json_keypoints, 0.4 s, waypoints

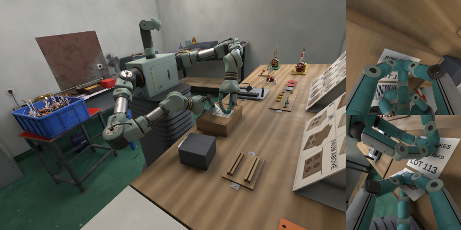R 448 -2 89, 24 86 -45, 3 -47 -88, 2, tips 0 -7 147, 10 4 147, -8 6 148. L 524 9 80, 9 -40 -91, 90 -36 24, 0, tips 0 8 146, 6 -3 145, -7 -4 147. Base. Camera 874 -659 472, -67 59 -46, 71 68 -16
{"right": {"points": [418.8, -105.4, 143.1, 447.9, 2.7, 98.6, 448.6, -7.6, 79.2], "thumb": [0.0, -7.0, 146.8], "index": [9.6, 3.6, 147.2], "middle": [-7.8, 5.6, 148.0]}, "left": {"points": [513.7, 57.2, 189.4, 533.2, 5.5, 82.4, 515.1, 12.7, 77.5], "thumb": [0.0, 7.7, 145.8], "index": [6.0, -3.2, 145.1], "middle": [-6.6, -4.1, 146.7]}, "base": [0.0, 0.0, 0.000]}

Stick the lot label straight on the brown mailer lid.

{"right": {"points": [419.4, -105.7, 143.0, 448.1, 7.7, 108.3, 449.5, -13.2, 69.4], "thumb": [0.0, -19.3, 146.7], "index": [16.7, 8.5, 146.5], "middle": [-20.0, 10.7, 146.3]}, "left": {"points": [514.3, 57.0, 184.3, 533.3, 5.5, 77.1, 515.0, 12.8, 72.3], "thumb": [0.0, 5.8, 143.9], "index": [3.7, -3.0, 144.4], "middle": [-1.0, -2.3, 144.5]}, "base": [-0.2, 0.6, -0.001]}
